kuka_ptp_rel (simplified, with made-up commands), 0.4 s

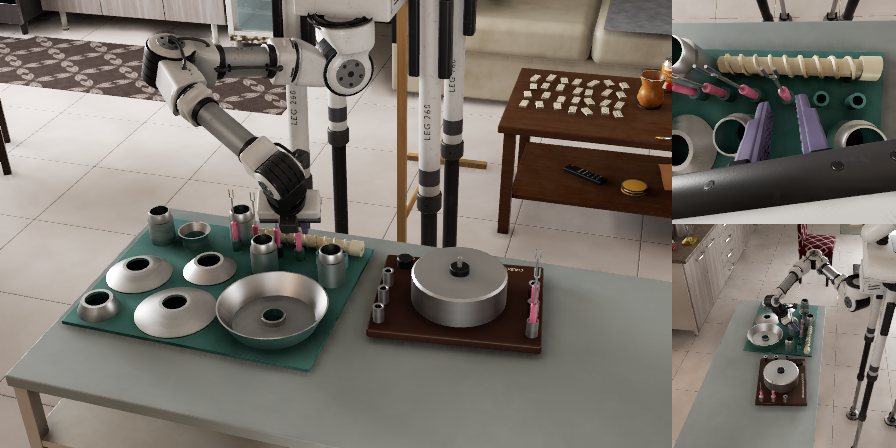R joints 53 103 -102 119 -58 97 -134, 541 -1 98, -56 -14 -82, -26 97 1, 24. Torso joints 668. Base. Camera 1915 576 1024, -80 -29 -53, -32 95 -4

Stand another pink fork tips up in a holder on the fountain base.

PTP_REL {A1 1.36, A2 -1.90, A3 -2.74, A4 2.88, A5 -3.28, A6 -2.33, A7 1.00}
